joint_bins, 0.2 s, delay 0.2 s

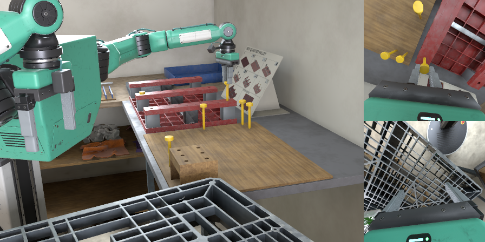R joints 122 85 -85 133 -61 114 -125, 327 -384 337, 0 0 -100, 0 100 0, 110. L joints 80 93 -73 75 90 -97 28, 419 775 187, 0 -2 -100, -71 71 -1, 25. Torso joints 642. Base. Camera 768 -1018 576, -29 91 -29, 96 29 -4

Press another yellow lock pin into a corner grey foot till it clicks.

128 128 128 128 128 128 128 255 120 129 122 130 132 141 128 1 128 128 128 128
